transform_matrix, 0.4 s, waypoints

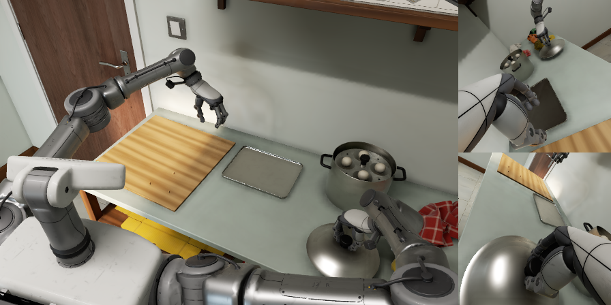R 456 -545 897, 0 0 -100, 70 72 0, 21, tips 15 30 134, 25 69 135, 7 67 135, -11 45 63. L 740 -38 1049, 0 0 -100, 13 99 0, 45, tips 14 -20 134, 26 -82 135, 7 -82 135, -11 -43 71. Base. Camera -237 -385 1768, 74 21 -64, 27 -96 -1
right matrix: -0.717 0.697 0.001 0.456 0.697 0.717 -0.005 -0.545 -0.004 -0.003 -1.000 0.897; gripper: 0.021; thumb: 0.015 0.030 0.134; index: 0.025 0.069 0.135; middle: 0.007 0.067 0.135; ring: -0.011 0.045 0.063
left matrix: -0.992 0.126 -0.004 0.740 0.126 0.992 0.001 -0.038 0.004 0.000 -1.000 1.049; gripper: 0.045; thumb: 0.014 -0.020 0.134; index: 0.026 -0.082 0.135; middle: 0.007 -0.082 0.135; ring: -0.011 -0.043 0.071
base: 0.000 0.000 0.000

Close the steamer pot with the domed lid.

right matrix: -0.717 0.698 0.000 0.476 0.698 0.717 -0.004 -0.547 -0.003 -0.003 -1.000 0.982; gripper: 0.007; thumb: 0.015 0.043 0.131; index: 0.024 0.063 0.134; middle: 0.006 0.060 0.133; ring: -0.011 0.046 0.060
left matrix: -0.992 0.129 -0.002 0.740 0.129 0.992 -0.003 -0.037 0.001 -0.003 -1.000 1.049
